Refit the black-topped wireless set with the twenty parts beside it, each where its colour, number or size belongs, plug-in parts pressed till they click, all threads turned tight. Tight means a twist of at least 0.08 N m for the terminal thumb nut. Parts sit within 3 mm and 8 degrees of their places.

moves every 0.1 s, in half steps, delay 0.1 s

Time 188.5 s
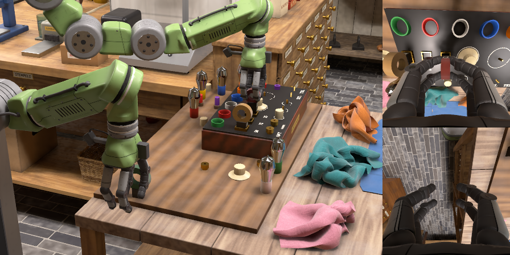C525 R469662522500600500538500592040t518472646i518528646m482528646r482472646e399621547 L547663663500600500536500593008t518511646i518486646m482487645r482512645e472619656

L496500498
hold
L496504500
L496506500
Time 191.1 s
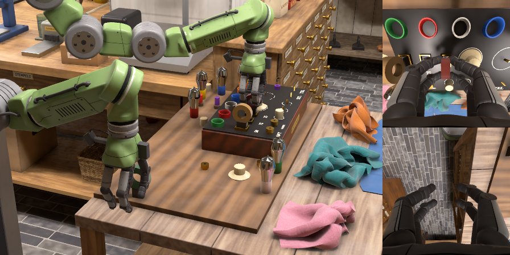C525 R469662522500600500538500592040t518472646i518528646m482528646r482472646e399621547 L547667663499600500538501593011t519512646i518485647m482486646r482513646e472620656

Lt500501499i500499499m500499499r500501499
Lt500501500i500499499m500499499r500501499
Lt500505499i500497499m500496499r500504499
Lt500506500i500496499m500495500r500506500
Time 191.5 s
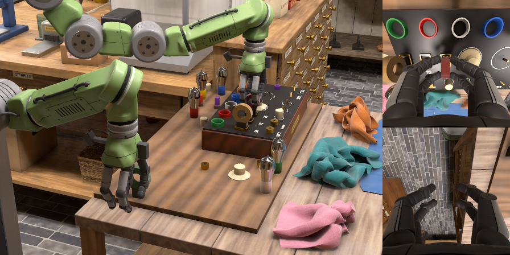C525 R469662522500600500538500592040t518472646i518528646m482528646r482472646e399621547 L547666663500600500538500593015t519514646i518483646m482484646r482515645e472620656

Li500497500r500504501
Lt500503501m500498501
L496496498r500501501
L496478498
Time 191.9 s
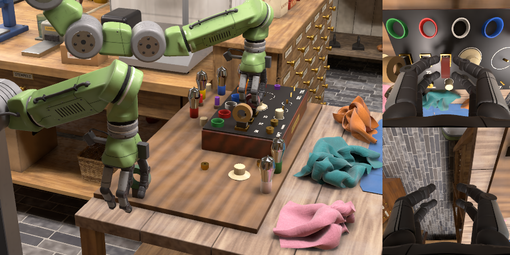C525 R469662522500600500538500592040t518472646i518528646m482528646r482472646e399621547 L547666663500600500538501593025t519520646i518479646m482479646r482520646e472620656

L494458500
L490444503
L479444509498500498500t500503500i500497500m500497500r500503500
L461462520496500494500t500505500i500496500m500496500r500505500
